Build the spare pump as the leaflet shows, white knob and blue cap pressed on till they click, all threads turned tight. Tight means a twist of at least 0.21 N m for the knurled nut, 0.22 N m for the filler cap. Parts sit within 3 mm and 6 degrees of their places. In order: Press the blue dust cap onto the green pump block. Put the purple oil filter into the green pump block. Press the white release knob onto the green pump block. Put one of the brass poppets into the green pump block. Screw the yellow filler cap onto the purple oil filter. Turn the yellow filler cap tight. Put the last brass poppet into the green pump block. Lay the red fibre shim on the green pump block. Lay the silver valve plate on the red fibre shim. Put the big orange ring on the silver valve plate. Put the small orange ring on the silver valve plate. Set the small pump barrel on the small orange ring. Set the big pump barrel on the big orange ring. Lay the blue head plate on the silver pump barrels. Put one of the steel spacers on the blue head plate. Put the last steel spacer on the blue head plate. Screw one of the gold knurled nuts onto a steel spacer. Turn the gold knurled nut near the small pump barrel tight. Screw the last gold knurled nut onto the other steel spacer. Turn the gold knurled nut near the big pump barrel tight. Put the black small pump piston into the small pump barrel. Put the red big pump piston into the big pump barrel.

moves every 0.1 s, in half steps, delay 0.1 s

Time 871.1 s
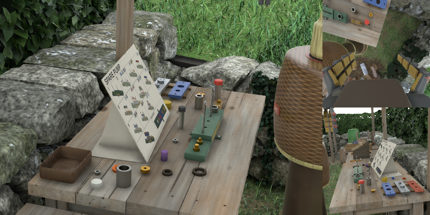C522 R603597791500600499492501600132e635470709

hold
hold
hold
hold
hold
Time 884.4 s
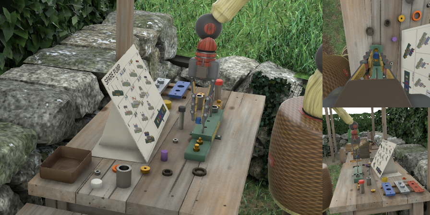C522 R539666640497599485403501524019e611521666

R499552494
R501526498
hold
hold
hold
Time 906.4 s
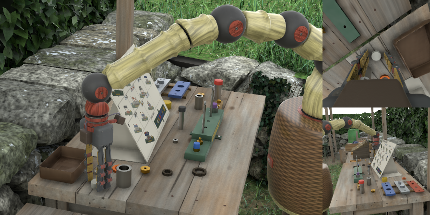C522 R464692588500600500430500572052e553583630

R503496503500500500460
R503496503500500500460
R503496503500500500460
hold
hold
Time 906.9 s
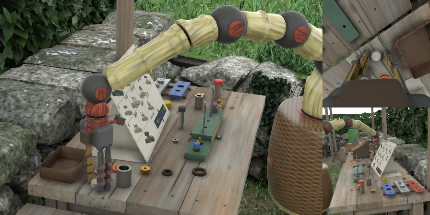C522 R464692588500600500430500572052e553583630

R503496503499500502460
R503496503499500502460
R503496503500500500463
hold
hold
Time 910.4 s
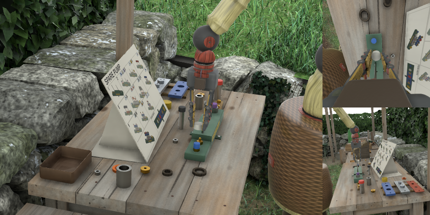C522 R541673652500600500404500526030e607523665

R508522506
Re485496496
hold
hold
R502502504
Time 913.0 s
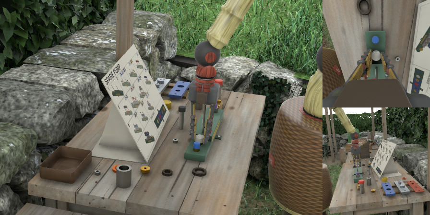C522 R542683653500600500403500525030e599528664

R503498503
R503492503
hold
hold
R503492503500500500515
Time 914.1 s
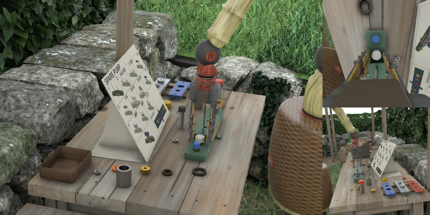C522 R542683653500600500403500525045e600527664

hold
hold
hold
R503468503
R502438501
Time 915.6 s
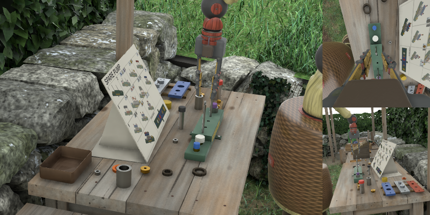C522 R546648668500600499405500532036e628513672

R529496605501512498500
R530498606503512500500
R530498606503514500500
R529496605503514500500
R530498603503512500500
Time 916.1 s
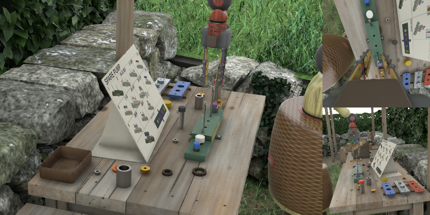C522 R553647696500600499410500543036e633513677

R528502602503512500500
R526516595503512500500
R524532586504510498500
R521552576504508498500
R519566569503508500500
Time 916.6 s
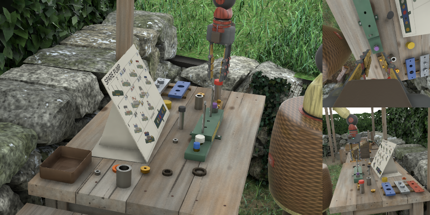C522 R559654720500600499414500552036e628515685

R519576566503508500500
R520580565503508500500
R520578565502508501500
R518574561502508501500
R515562542
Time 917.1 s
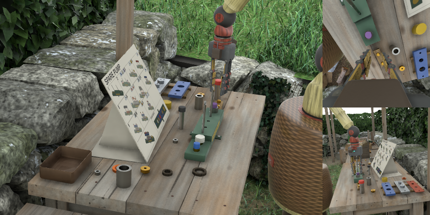C522 R564675738500600499419501558036e615523700

R508546522503502500500
R504524508
hold
hold
R503496497
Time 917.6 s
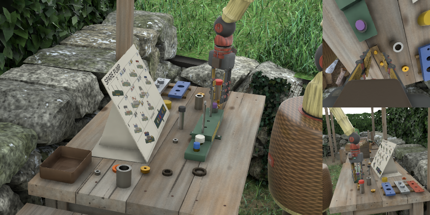C522 R564682741500600500419500559036e611527704

hold
hold
R500498497
R501498496
hold
R503496497
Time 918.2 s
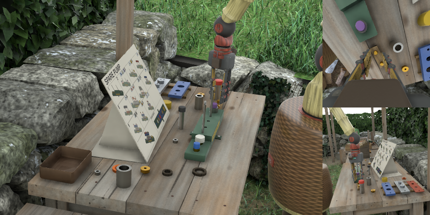C522 R564682741500600500419500559036e611527704

hold
hold
R501508498
R501518498
R504522498
R503518500
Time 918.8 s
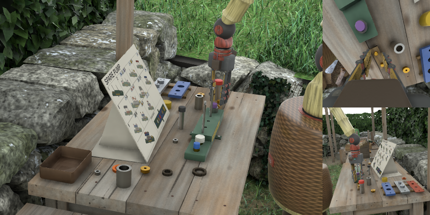C522 R564685741500600500419500559036e609528706

R504514498
R503510497
hold
R501498498
R501496498500502500464
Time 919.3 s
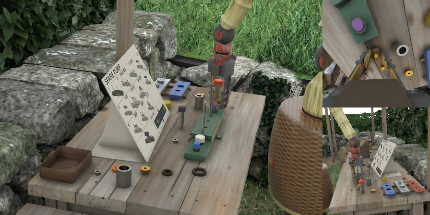C522 R564688741500600500419500559036e608530707

hold
hold
hold
hold
hold
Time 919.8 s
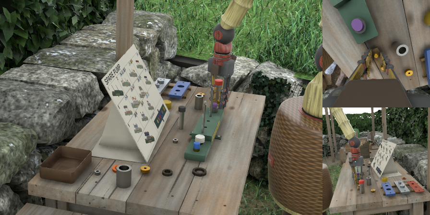C522 R564688741500600500420500559021e607530707

hold
hold
hold
hold
hold
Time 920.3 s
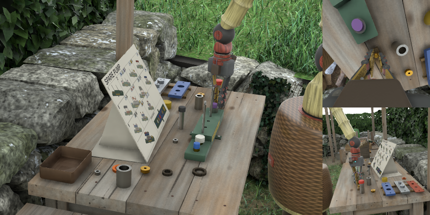C522 R564688741500600500420500560013e607530707

hold
R503472500
R501446496502498501500
R499428479500496500500
R494426459500492500500
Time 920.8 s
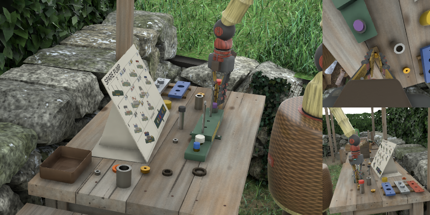C522 R564681740500600500419500559013e613525702

R487420446500488500500
R486418435498486499500
R484416431498486499500
R484418431497486500500
R484418431497486500500
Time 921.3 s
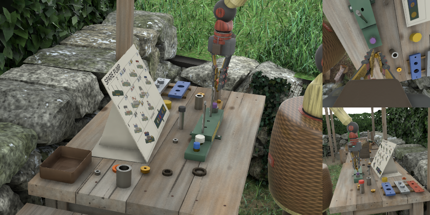C522 R560660725500600501413499549013e626516686

R482424429498484499500
R480440425498484499500
R480458420497484500500
R479478417497482500500
R479494417497482500500
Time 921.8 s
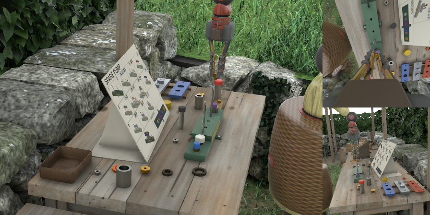C522 R555645704500600501407500536013e635512677

R482514429497484500500
R487532446497488500500
R493556471
R499576489
R501590498
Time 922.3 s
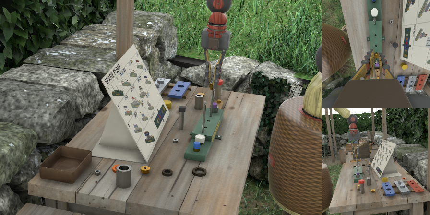C522 R551654690501600501403500526013e626515677

R502594501499498502500e423526513
R502578501e434526511
R503554500e454522507
R506526499e475514503
R504506501e487504500
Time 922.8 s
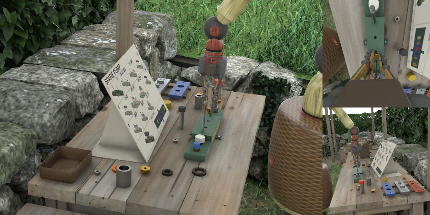C522 R551674690501600500403501525013e613520680

Re493502499
hold
hold
hold
R502496501
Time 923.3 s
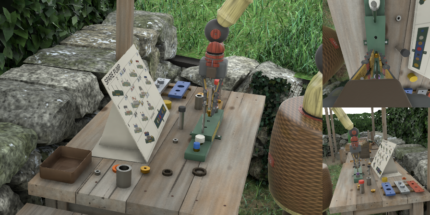C522 R552674690500600500403500525013e612520680

R500496503
hold
hold
hold
R503504500
R503510500
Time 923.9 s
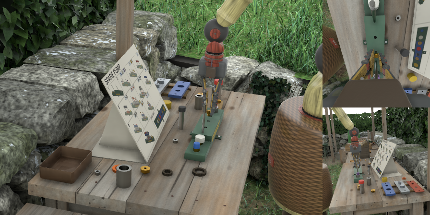C522 R551674690500600500403500525013e612520680

R502514501
R502514501
R503514500
R503510500
R503508500
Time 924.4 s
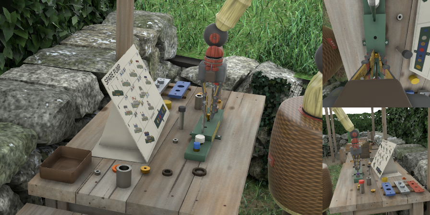C522 R551679690500600500403500525013e609522681

R502508501
R502508501
R502506501
hold
R503500500
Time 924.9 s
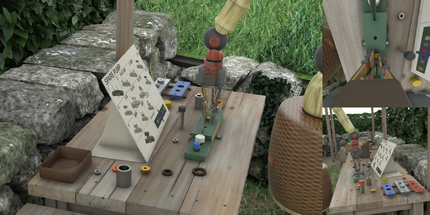C522 R551681690500600500403500525013e607524681

hold
hold
R502498501500500500516
hold
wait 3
R503498500
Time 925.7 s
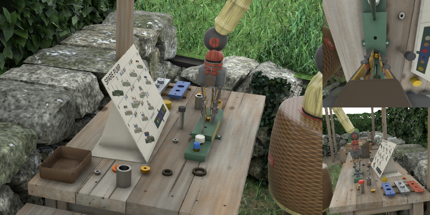C522 R551681690500600500403500525022e607524681

hold
hold
hold
hold
R502468501
R502438501
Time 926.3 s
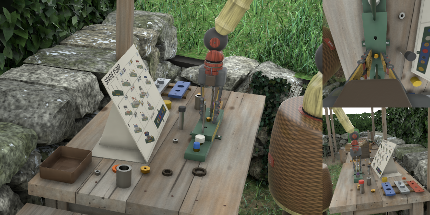C522 R552681690500600500403500525029e609523681

R503410500
R506398499
R502396501
R500406503500500500533
R497426513
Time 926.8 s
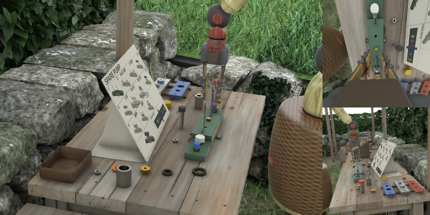C522 R552657690499600500403499525029e628514677

R494448526500496497500
R491466547500490497500
R486478566500484500500
R481496582500482500500
R476514591501480498500
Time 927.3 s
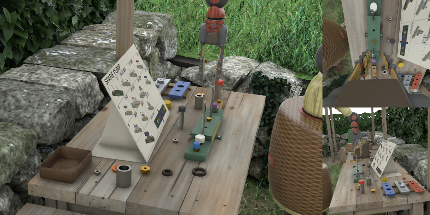C522 R549646702500600500401500517048e627513680

R471528590501480498500
R469538583502480501500
R466548578502480501500
R460556576503482500500
R452562572503482500500
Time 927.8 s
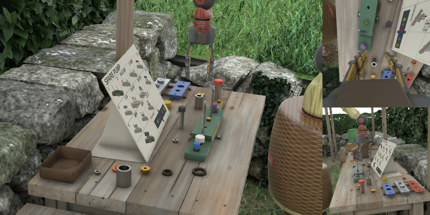C522 R540656724501600499400501498062e609521693

R445562566503480503500
R437560560503480503500
R434558550502480501500
R432558537502482501500
R436554526503484503500
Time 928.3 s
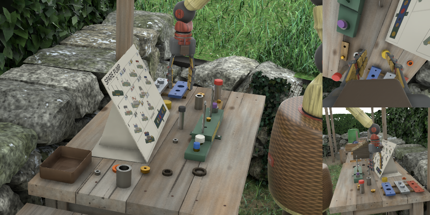C522 R523673741501600499402501480062e589535706

R454548512502490504500
R476538501500494503500
R491522498
hold
hold
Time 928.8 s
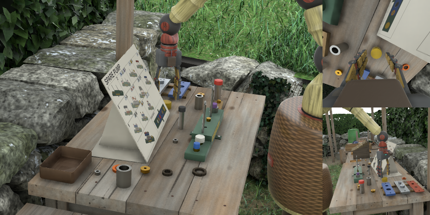C522 R514684744501600499404500473062e582543709

R503496497
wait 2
R503496497
hold
R503496497
hold
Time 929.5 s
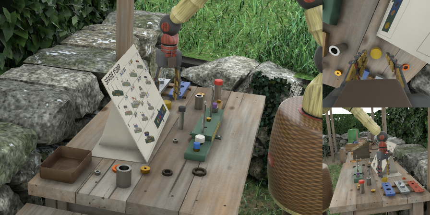C522 R514684744500600500404500473062e582542709

hold
R501510498
R503524500
R504530498502500501500
R501524498
R503516497
